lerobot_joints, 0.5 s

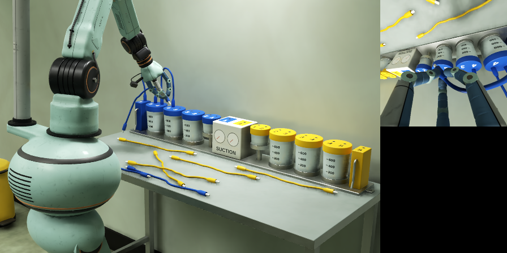R joints -25 25 112 -57 29 29, 525 141 226, 46 -20 -86, 67 71 19, 9, tips 0 -16 143, 11 3 146, -10 3 145. Torso joints 315. Base. Camera -971 -1304 676, 72 63 -27, 66 -75 0
{"j1.pos": -24.9, "j2.pos": 25.3, "j3.pos": 112.2, "j4.pos": -56.8, "j5.pos": 29.2, "j6.pos": 29.2, "grip.pos": 6, "thumb_x.pos": 0.0, "thumb_y.pos": -15.8, "thumb_z.pos": 143.4, "index_x.pos": 10.8, "index_y.pos": 2.6, "index_z.pos": 146.0, "middle_x.pos": -9.7, "middle_y.pos": 3.0, "middle_z.pos": 145.4, "t1.pos": 315.0, "forward.pos": 0.0, "left.pos": 0.0, "turn_left.pos": 0.0}

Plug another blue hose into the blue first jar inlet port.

{"j1.pos": -12.9, "j2.pos": 26.0, "j3.pos": 108.7, "j4.pos": -4.3, "j5.pos": 15.6, "j6.pos": -38.3, "grip.pos": 12, "thumb_x.pos": 0.0, "thumb_y.pos": 1.8, "thumb_z.pos": 133.0, "index_x.pos": -20.9, "index_y.pos": -12.6, "index_z.pos": 120.9, "middle_x.pos": 20.1, "middle_y.pos": -11.8, "middle_z.pos": 121.4, "t1.pos": 315.0, "forward.pos": -0.2, "left.pos": -0.1, "turn_left.pos": 0.0}
